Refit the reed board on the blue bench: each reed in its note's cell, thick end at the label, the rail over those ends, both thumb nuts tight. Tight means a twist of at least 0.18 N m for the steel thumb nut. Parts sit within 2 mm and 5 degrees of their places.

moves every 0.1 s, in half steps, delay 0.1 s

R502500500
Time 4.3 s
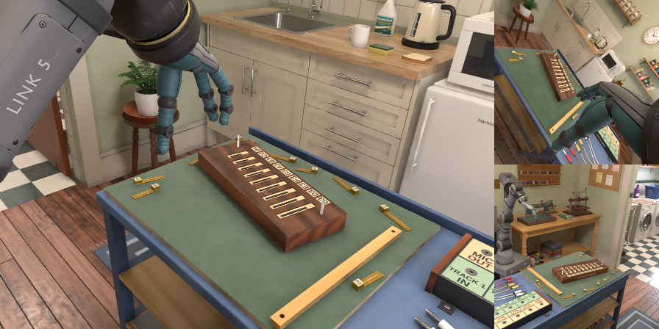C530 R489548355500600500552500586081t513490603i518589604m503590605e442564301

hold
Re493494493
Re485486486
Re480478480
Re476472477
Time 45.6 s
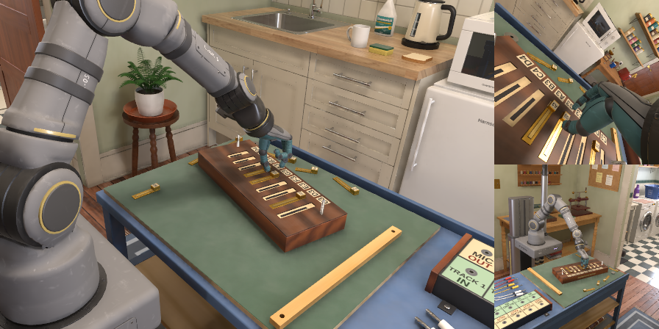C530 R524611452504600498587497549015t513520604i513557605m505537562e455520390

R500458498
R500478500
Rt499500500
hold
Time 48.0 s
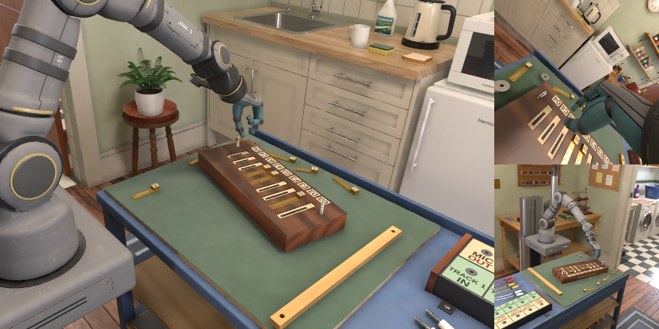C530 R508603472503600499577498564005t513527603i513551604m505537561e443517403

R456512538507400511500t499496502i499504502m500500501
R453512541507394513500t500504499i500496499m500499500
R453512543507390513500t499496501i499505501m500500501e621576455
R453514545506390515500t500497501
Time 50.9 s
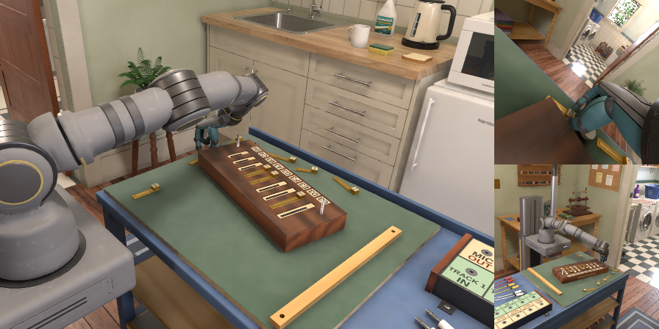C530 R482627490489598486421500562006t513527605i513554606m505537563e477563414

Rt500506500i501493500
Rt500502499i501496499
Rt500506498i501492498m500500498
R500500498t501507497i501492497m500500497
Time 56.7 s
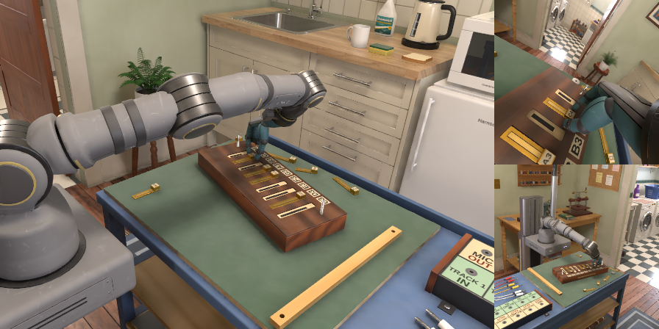C530 R512617472481597485449503586012t512522605i513557605m506535561e482561404

Rm500501501e490486515
Re486480521
Re484482522
Re481482524
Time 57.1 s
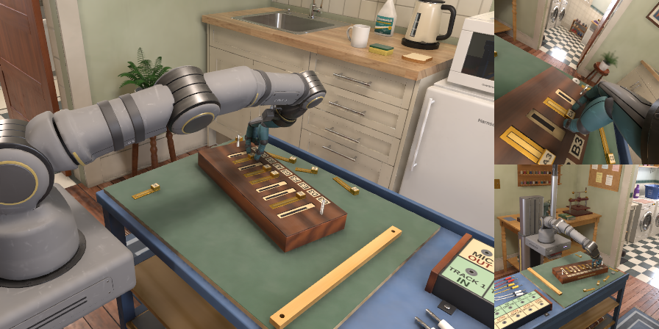C530 R512617472480597485448503586012t512522605i513557605m506536562e480559406

Re481486526
Re481488526
Re481492526
R500496500t501499499i500501500e479492526
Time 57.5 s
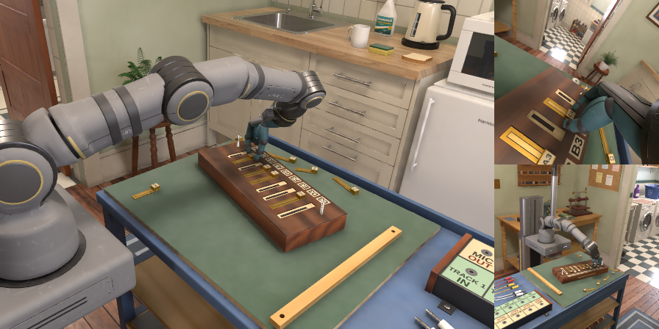C530 R512617472480597485449503586012t512522605i513557605m506536562e478557410

R494484497500506498500e476464514
R485470492502512496500t500499500
R465464484505524490500
R446470476507536487500
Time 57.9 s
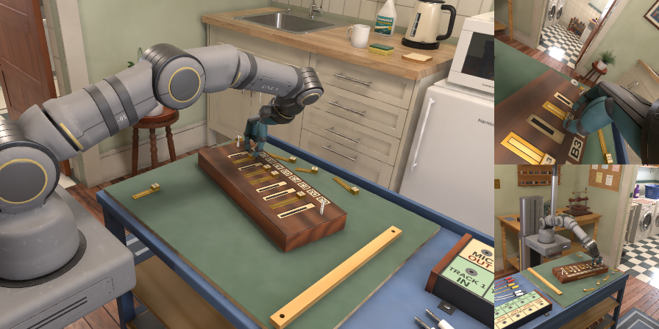C530 R510614472482597487454503589014t513521605i513558605m506536562e473548411

R429478468508548481500
R409488462509560475500
R394498457507568471500
R384508453503574468500
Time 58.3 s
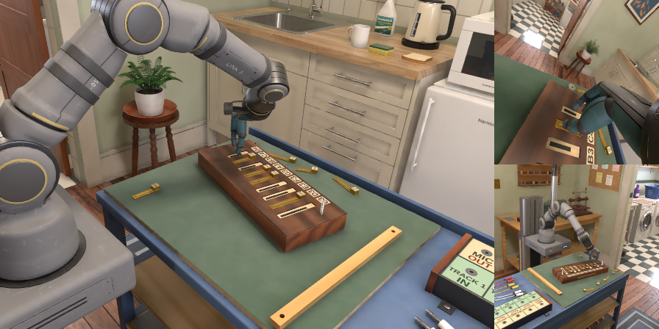C530 R497611468492600497483502599014t512521605i513558605m506536562e457523401

R385516450499576468500
R385522450495578467500
R390526452493576467500
R398526455491570471500
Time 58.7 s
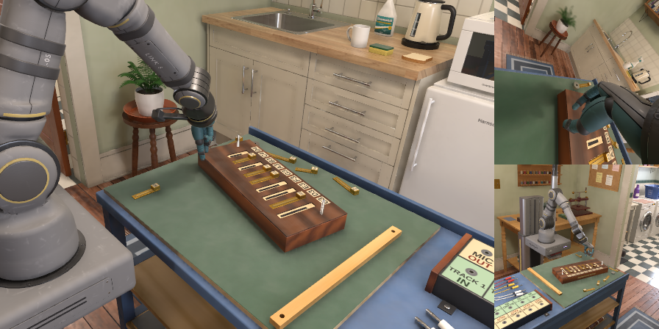C530 R481613461507600497521501598014t512521605i513558605m506536562e442513392

R408526460489564473500
R414526461486560476500
R417528463484560478500
R427522468484554480500e482508538
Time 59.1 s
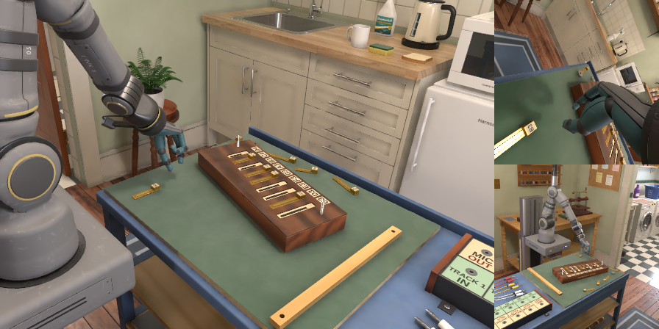C530 R464617454520597486559500581014t512521605i513558605m506536562e430510390

R440518474486544484500
R461512484491528491500
R483506490494514495500
hold
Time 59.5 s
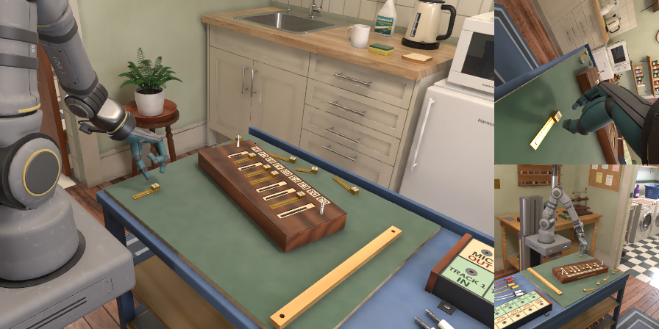C530 R456620450523594475574500568014t512521605i513558605m506536562e428512395

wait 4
R502500502
R504500502
hold
hold
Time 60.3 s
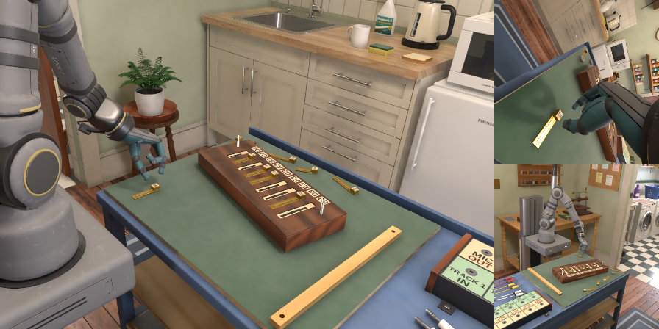C530 R456620450523594475574500568014t512521605i513558605m506536562e428512396

hold
R500514502
R498528502500502500500
R498538500
